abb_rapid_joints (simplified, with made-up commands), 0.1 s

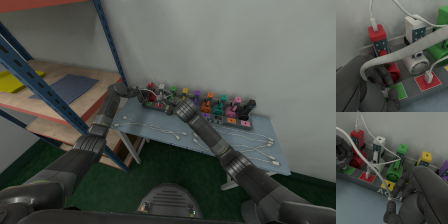R joints 38 9 -45 109 5 -88 70, 501 24 116, 17 39 -90, 97 -22 9, 1, tips 18 35 106, 18 58 108, 6 45 62, -10 43 56, -22 42 51. L joints 45 18 -15 65 53 -67 -1, 632 170 52, -7 -47 -88, -97 23 -4, 0, tips 18 -35 106, 19 -58 107, 6 -43 73, -10 -40 66, -22 -39 60. Torso joints 293. Base. Camera 90 6 580, 65 4 -76, 5 -100 0
T_ROB_R: MoveAbsJ [37.9,8.8,-44.6,109.5,5.5,-87.6,70.1], v10, fine, tool0;
T_ROB_R: g_MoveTo 0.9;
T_ROB_R: Set_thumb [17.5,35.3,105.7];
T_ROB_R: Set_index [18.4,57.8,107.6];
T_ROB_R: Set_middle [6.4,44.6,62.4];
T_ROB_R: Set_ring [-9.9,42.8,55.7];
T_ROB_R: Set_little [-21.8,41.7,50.7];
T_ROB_L: MoveAbsJ [45.3,17.8,-15.2,64.9,53.4,-66.9,-0.7], v10, fine, tool0;
T_ROB_L: g_MoveTo 0.1;
T_ROB_L: Set_thumb [18.2,-35.5,106.1];
T_ROB_L: Set_index [18.6,-57.9,107.3];
T_ROB_L: Set_middle [6.4,-43.2,72.9];
T_ROB_L: Set_ring [-10.0,-40.2,66.0];
T_ROB_L: Set_little [-21.7,-39.3,59.5];
Set_torso [292.7];
Set_base [0.0,0.0,0.0];

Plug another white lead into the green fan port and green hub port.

T_ROB_R: g_MoveTo 0.0;
T_ROB_R: Set_thumb [17.7,41.7,102.8];
T_ROB_R: Set_index [20.3,49.1,101.9];
T_ROB_R: Set_middle [6.4,44.6,62.8];
T_ROB_R: Set_ring [-10.3,42.6,56.0];
T_ROB_R: Set_little [-21.4,41.7,50.7];
T_ROB_L: MoveAbsJ [44.3,18.5,-15.4,68.8,51.6,-66.4,0.7], v200, fine, tool0;
T_ROB_L: g_MoveTo 10.1;
T_ROB_L: Set_thumb [16.2,-27.5,107.1];
T_ROB_L: Set_index [16.6,-67.0,107.3];
T_ROB_L: Set_middle [5.4,-44.2,75.9];
T_ROB_L: Set_ring [-9.9,-40.5,65.7];
T_ROB_L: Set_little [-21.5,-39.3,59.6];
Set_base [0.1,0.0,0.0];
